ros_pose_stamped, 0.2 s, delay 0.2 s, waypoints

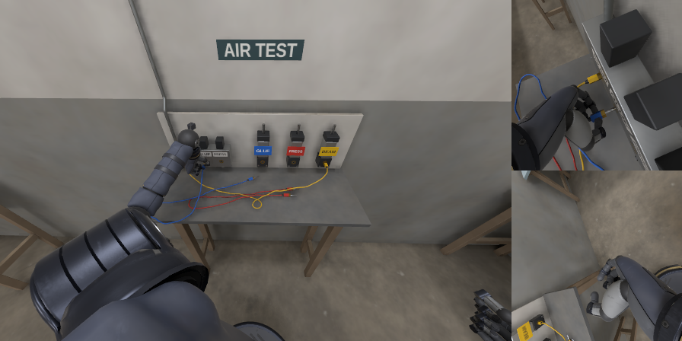R 498 -257 148, 63 74 -25, 27 -51 -82, 13, tips 18 27 107, 18 67 107, 6 43 75, -10 40 66, -21 39 59. L 431 622 75, 56 -16 -81, 54 -68 50, 2, tips 19 -33 107, 19 -57 108, 6 -45 62, -10 -44 55, -23 -42 51. Base. Head 39 42. Camera 115 53 606, 57 47 -67, 63 -77 0
right_pose: {position: {x: 0.4979, y: -0.2568, z: 0.1477}, orientation: {x: -0.790, y: 0.056, z: -0.363, w: 0.492}}
right_gripper: {position: 0.0130}
right_thumb: {thumb_x: 0.0175, thumb_y: 0.0272, thumb_z: 0.1069}
right_index: {index_x: 0.0175, index_y: 0.0672, index_z: 0.1072}
right_middle: {middle_x: 0.0064, middle_y: 0.0431, middle_z: 0.0746}
right_ring: {ring_x: -0.0099, ring_y: 0.0400, ring_z: 0.0662}
right_little: {little_x: -0.0215, little_y: 0.0393, little_z: 0.0593}
left_pose: {position: {x: 0.4313, y: 0.6218, z: 0.0747}, orientation: {x: 0.883, y: 0.356, z: 0.240, w: 0.188}}
left_gripper: {position: 0.0024}
left_thumb: {thumb_x: 0.0191, thumb_y: -0.0334, thumb_z: 0.1067}
left_index: {index_x: 0.0187, index_y: -0.0568, index_z: 0.1076}
left_middle: {middle_x: 0.0063, middle_y: -0.0448, middle_z: 0.0621}
left_ring: {ring_x: -0.0100, ring_y: -0.0439, ring_z: 0.0550}
left_little: {little_x: -0.0225, little_y: -0.0416, little_z: 0.0507}
base: {forward: 0.0000, left: 0.0000, turn_left: 0.000}
head: {pan: 0.688, tilt: 0.733}

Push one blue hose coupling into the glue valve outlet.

right_pose: {position: {x: 0.4979, y: -0.2570, z: 0.1476}, orientation: {x: -0.790, y: 0.058, z: -0.361, w: 0.491}}
right_gripper: {position: 0.0136}
right_thumb: {thumb_x: 0.0178, thumb_y: 0.0269, thumb_z: 0.1067}
right_index: {index_x: 0.0171, index_y: 0.0680, index_z: 0.1072}
right_middle: {middle_x: 0.0065, middle_y: 0.0432, middle_z: 0.0747}
right_ring: {ring_x: -0.0100, ring_y: 0.0402, ring_z: 0.0654}
right_little: {little_x: -0.0210, little_y: 0.0392, little_z: 0.0584}
left_pose: {position: {x: 0.4352, y: 0.6256, z: 0.0753}, orientation: {x: 0.882, y: 0.359, z: 0.241, w: 0.188}}
left_gripper: {position: 0.0000}
left_thumb: {thumb_x: 0.0189, thumb_y: -0.0455, thumb_z: 0.1006}
left_index: {index_x: 0.0205, index_y: -0.0468, index_z: 0.1025}
left_middle: {middle_x: 0.0062, middle_y: -0.0462, middle_z: 0.0607}
left_ring: {ring_x: -0.0102, ring_y: -0.0434, ring_z: 0.0556}
left_little: {little_x: -0.0222, little_y: -0.0416, little_z: 0.0510}
base: {forward: 0.0001, left: 0.0000, turn_left: 0.000}
head: {pan: 0.687, tilt: 0.733}
